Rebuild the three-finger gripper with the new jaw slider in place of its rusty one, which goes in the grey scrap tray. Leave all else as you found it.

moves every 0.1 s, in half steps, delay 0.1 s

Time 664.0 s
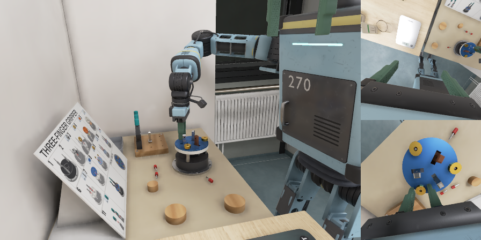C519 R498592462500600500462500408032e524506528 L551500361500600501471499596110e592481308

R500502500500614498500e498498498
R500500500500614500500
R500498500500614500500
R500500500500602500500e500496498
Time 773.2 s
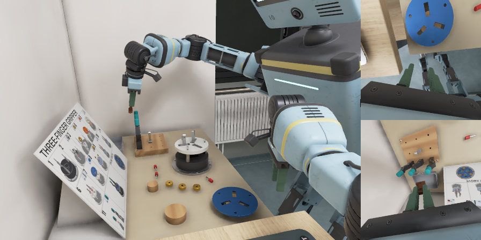C519 R442565482473591531513535407012e512512519 L562598386501600500514500599036e566557311

R410580543508518520500
R415582542506516520500
R417582541506516520500
R426588538504514517500
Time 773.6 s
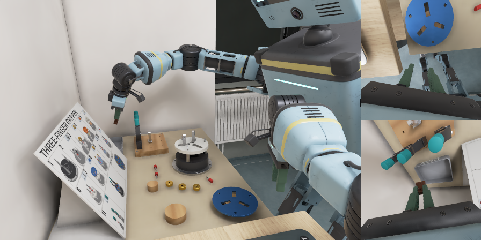C519 R423582491466585539495540408012e507523510 L562598386501600500514500599036e566557311

R438590531505510515500
R461584520504506511500
R482576508
R493558503
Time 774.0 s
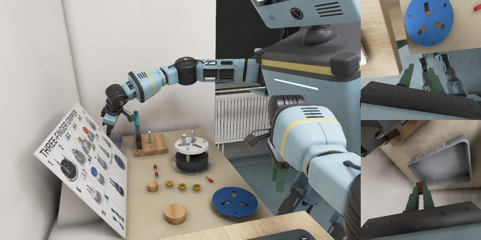C519 R414599496462582543487541410012e504535502 L562598386501600500514500599036e566557311

R498542500
R500526500
R500516500
R500510500
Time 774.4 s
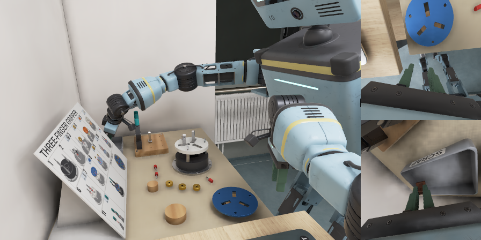C519 R413606496462582542487541410012e504539500 L562598386501600500514500599036e566557311

R500508498
R500506498
R500506500
hold
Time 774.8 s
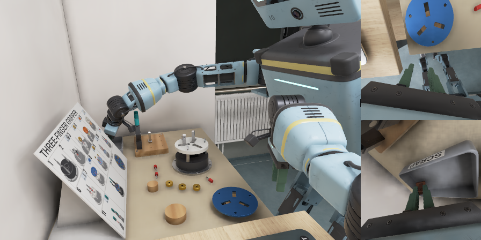C519 R413607496461582542487541410012e504540499 L562598386501600500514500599036e566557311

R500504500
hold
hold
R500504500500500500500
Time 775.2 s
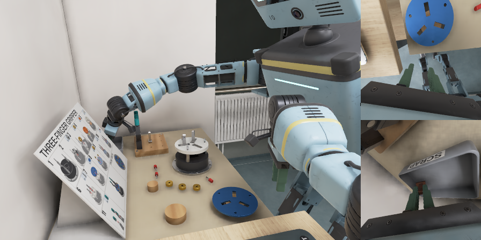C519 R413607496461582543487541410012e504540499 L562598386501600500514500599036e566557311

hold
hold
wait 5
L498496500
L498494500
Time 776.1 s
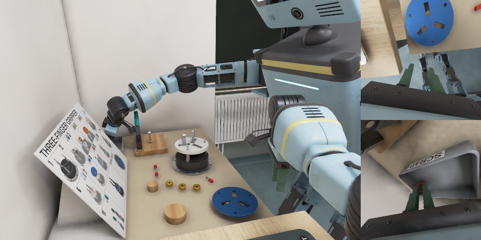C519 R413607496461581543487541410012e504540499 L562598386501600500514500599036e566556311

hold
hold
R500504500498500500517
hold
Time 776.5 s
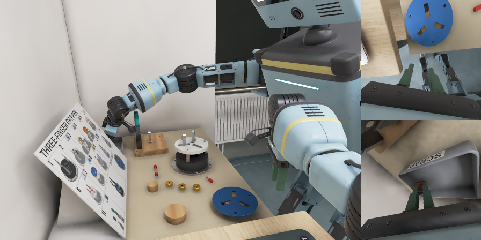C519 R413607496461581543487541410012e504540499 L562597386501600500514500599036e566556311

hold
hold
R500498500
R502486498
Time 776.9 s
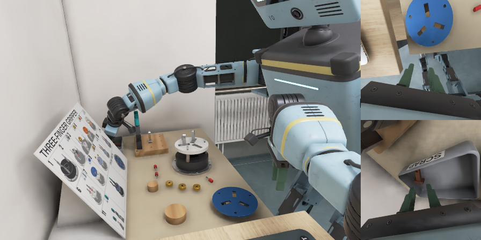C519 R413608496461582542487541410029e504541499 L562597386501600500514500599036e566556311

R505470495
R510442492500500498500e502454517
R517414488499498496500
R535396483494496490500
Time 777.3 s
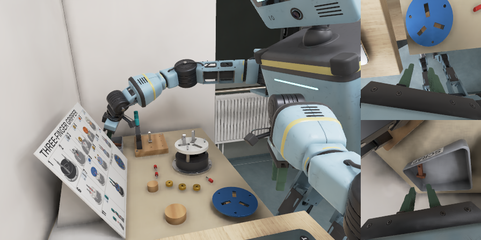C519 R415596494462582542488541409029e504532504 L562597386501600500514500599036e566556311

R556392480486492480503
R568394479481490475500
R575398478480488473495
R590416475476486470500 L500500500
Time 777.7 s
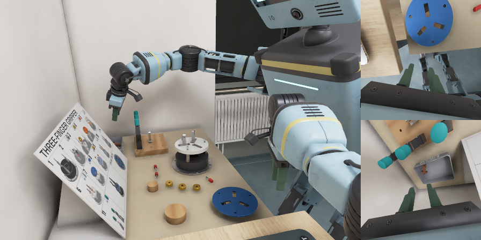C519 R429573490473592529500530405029e509518515 L562597386501600500514500599036e566556311

R605440471473484467500
R609478472475484468500e530488558
R603514472476484472500e528504556
R585534476481488477500
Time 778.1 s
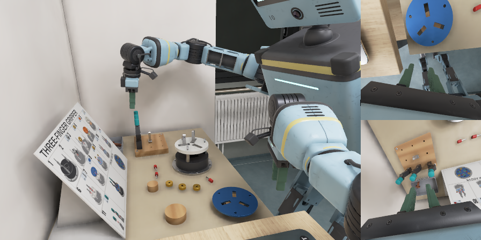C519 R449566484489599512515513402027e514515525 L562597386501600500514500599036e566556311

R566540482485492484500
R546532486490494490500
R528520492494496492500
R513510497
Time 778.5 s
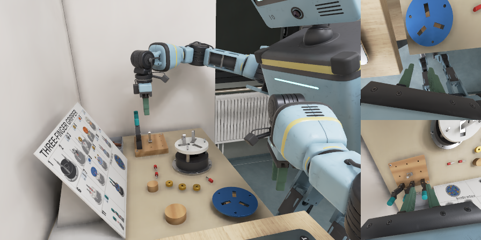C519 R462573481499600502522502402027e518518533 L562597386501600500514500599036e566556311

R504504499498500498500
hold
hold
R500502500
R500504500 L500502500
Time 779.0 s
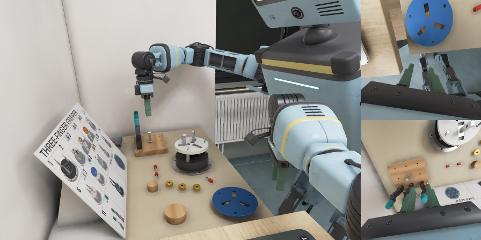C519 R463574481500600501522501402027e519519534 L562597386501600500514500599036e566556311

R498504500e501486496 L500504502500500498500e511492498
Re503476495 Le519482498
R498500498e504470493 Le525472498
R502510500e504474491 Le529472498
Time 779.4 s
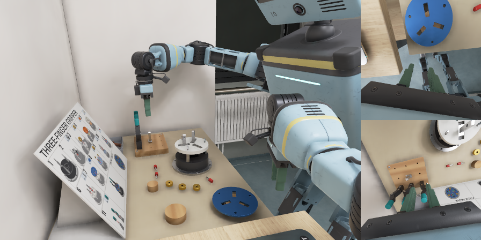C519 R463574480500600501522501402027e519515533 L562597386501600500514500599036e569553311

Re507468489 Le533466499
Re507468485 Le534464502
Re510470484 L502502500e534464504
R502502502e510474482 L502500500e532464505
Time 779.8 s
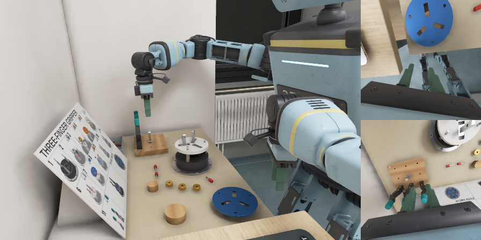C519 R463574480500600501522500402027e520510531 L562597386502600500514500599036e574547311

R502500502e510480484 Le526468504
R500498500e509484486 L500500502e519474504
Re506490491 L500498500e514484503
Le508492502
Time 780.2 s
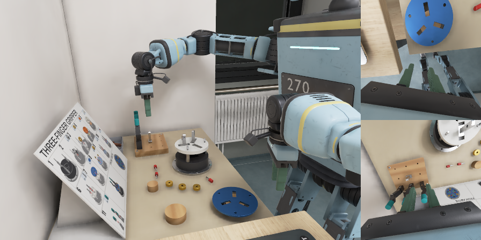C519 R463574481500600501522501402027e523504527 L562597386502600500514499599036e580539312

L500500500
L500500500500500502500
hold
hold
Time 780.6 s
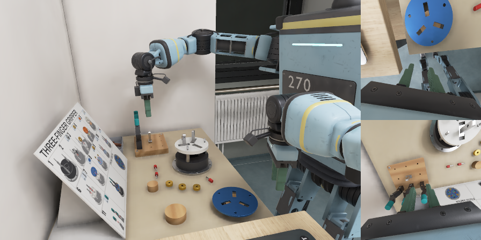C519 R463574481500600501522501402027e523504527 L562598386501600500514500599036e581539312

R498504508 L498498500
R496516518
R492534535
R489546549
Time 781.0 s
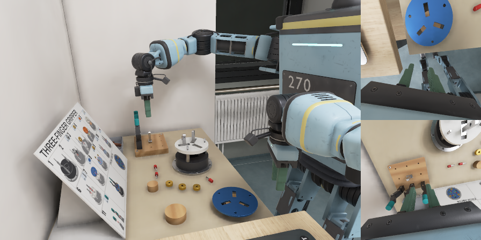C519 R462576482500600501522501402027e523505527 L562597386501600500514500599036e581539312

R490556553
R489558547500500502500
R492554533
R496544519
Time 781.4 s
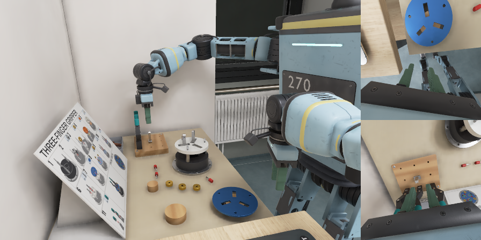C519 R460589494500600500522500402027e524513531 L562597386501600500514500599036e581539312

R498530508
R500518502
R500508500
hold
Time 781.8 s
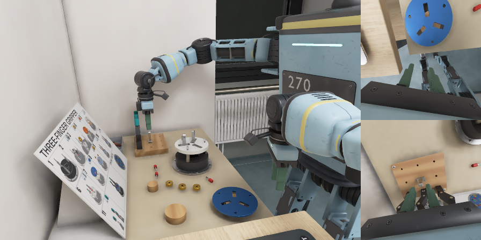C519 R459595495500600500522500402027e524515530 L562597386501600500514500599036e581539312

R500500500
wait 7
R500498500
hold
R500498500
hold
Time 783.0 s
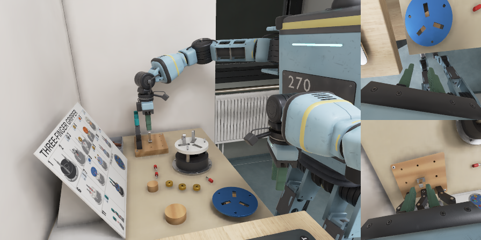C519 R459595495500600500522500402027e524515530 L562597386501600500514500599036e581539312

hold
R500510500
R500522500
R500534498
R500536498
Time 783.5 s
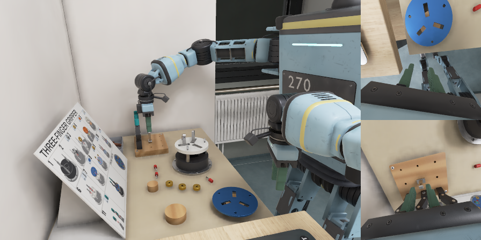C519 R460599495500600500522500402027e524517529 L562597386501600500514500599036e581539312

R500530500
R500518500500500500473
R500508500
hold
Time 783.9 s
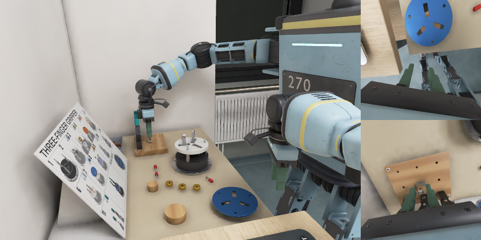C519 R460604495500600500522500402027e523519528 L562597386501600500514500599036e581539312

hold
hold
hold
hold
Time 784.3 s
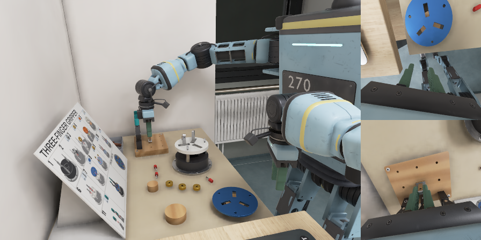C519 R460604495500600500522500402012e523519528 L562597386501600500514500599036e581539312

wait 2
R500496500
R500492500
R500486498
R500480498500498500500
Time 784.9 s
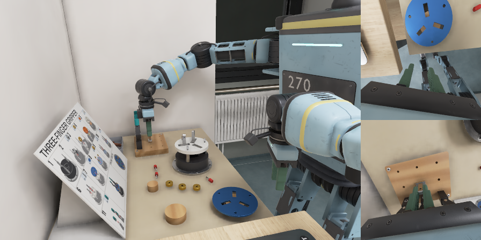C519 R460602495500600500522500402012e523518529 L562597386501600500514500599036e581539312

R505464495500488500500
R512450491500474500500
R523442479500446498500
R532440466498422498500e509466514
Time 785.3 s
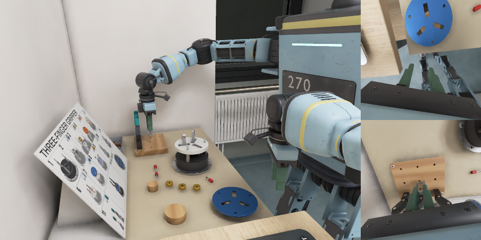C519 R462593493500600500543500410012e525514532 L562597386501600500514500599036e581539312

R537438463498408500500e511466517
R541438464500404500500e511470517
R541440462500404498500e509476512
R539442462500406498500e508478508
